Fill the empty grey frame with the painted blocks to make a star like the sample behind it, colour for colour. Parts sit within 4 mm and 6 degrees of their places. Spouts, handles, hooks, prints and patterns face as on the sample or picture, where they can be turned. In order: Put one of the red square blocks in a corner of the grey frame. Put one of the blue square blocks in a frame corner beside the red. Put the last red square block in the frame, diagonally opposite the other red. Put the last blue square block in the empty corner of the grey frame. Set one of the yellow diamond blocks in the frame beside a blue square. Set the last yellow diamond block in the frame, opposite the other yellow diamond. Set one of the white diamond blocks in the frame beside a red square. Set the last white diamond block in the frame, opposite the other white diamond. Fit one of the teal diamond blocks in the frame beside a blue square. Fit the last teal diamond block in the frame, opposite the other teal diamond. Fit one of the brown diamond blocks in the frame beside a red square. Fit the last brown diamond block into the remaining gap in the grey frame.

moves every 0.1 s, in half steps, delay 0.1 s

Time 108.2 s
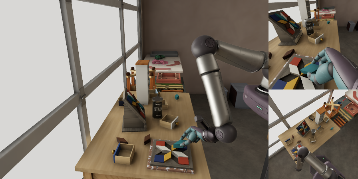C521 R551640438434574514518497598015t515526624i515568625m506544563r489543556l478542551e571530447

hold
R503514500503500500500
R504526498
R501528498
R497520497
R488510498
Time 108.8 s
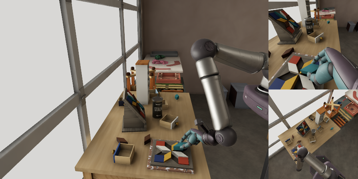C521 R552644438434574515518496598015t515526624i515568625m506544563r489543556l478542551e570533446

R486506498
R487508500
R494512500500500503500
R502514501499500507500
R506512502498500512500
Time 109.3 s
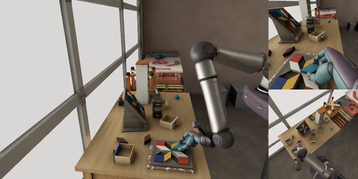C521 R549646438434574515518496598015t515526624i515568625m506544563r489543556l478542551e569536445

hold
hold
hold
hold
R504500501499500502500t500507499i501492499
R504502501t500502500i500497500
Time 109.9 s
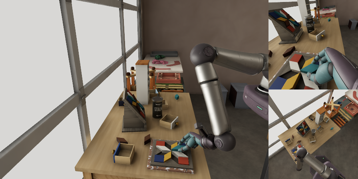C521 R549647438431571514518498598015t515526624i515568625m506544563r489543556l478542551e569538444

Rt500499500i500501500
R503500503t500497500i500503500
Rt500495500i500505500
R503498503t499486500i500513500m500499505r500498504l501498504
R502488501t499485500i500511500m500500506r500499504l500499503
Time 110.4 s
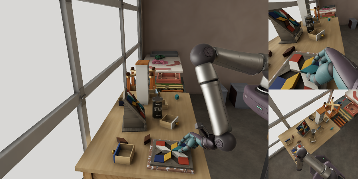C521 R550647438430570514518498598021t516522624i515572625m506544563r489543556l478542551e569538444

R502478504t499486500i500507500m500500506r500498507l501498506
R504466514502504501500t499494500m500500506l500500503
R508460528500508503500t500501500m500499505r500500504l500500503
R514464554500514503500t500504500r500500502l500500502
R521470581500518503500m500500502r500500502l501499502e507470556
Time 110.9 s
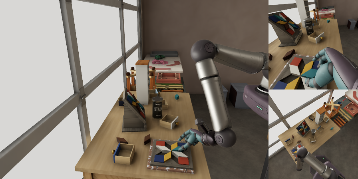C521 R550642440430570516520498598038t515509624i515582625m506543573r490541564l478540557e570534445

R527478610500524503500l501500501
R532482629500526503500r500500502l501500501
R534486639502528504500
R535486643502528504500
R535486643500528503500
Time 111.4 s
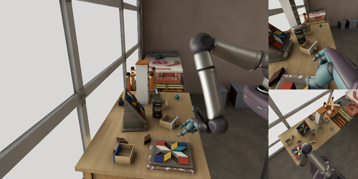C521 R555638463432568527536498593036t515512624i515582625m506543574r490540566l479539559e572528458

R535486643500530503500e530472588
R535486643500530503500e534472587
R535486643500530503500e538472585
R534486645502530501500e542470580
R533486644502530501500e544472577
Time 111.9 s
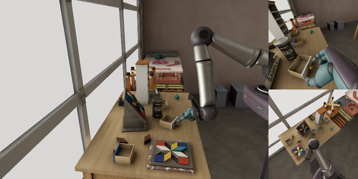C521 R562636492438567540554499584036t515512624i515582625m506543574r490540566l479539559e577523475

R531488645502530501500
R531490645502532501500
R531494645500532500500
R531498645500532500500
R530502644500532500500
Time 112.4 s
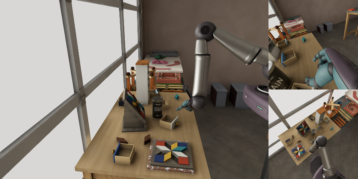C521 R568634521447566553570499571036t515512624i515582625m506543574r490540566l479539559e586518489

R530502644500532500500
R528504642500532500500e539512559
R530506644499532502500
R529508645499532502500
R529508645499532502500
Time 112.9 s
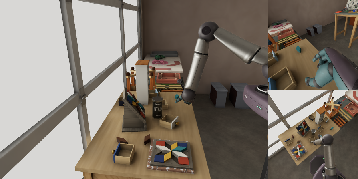C521 R574635550460567563584499554036t515512624i515582625m506543574r490540566l479539559e594519501

R529506645498532499500
R530504644498532499500
R530502644496532499500
R531502639496530499500
R527506626496528499500
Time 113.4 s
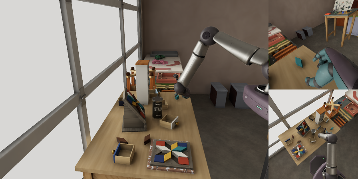C521 R580637580475568569594499534036t515512624i515582625m506543574r490540566l479539559e601525511

R521512605497524500500
R514516575497520500500
R508518549499514502500
R505514525
R502508510500504500500
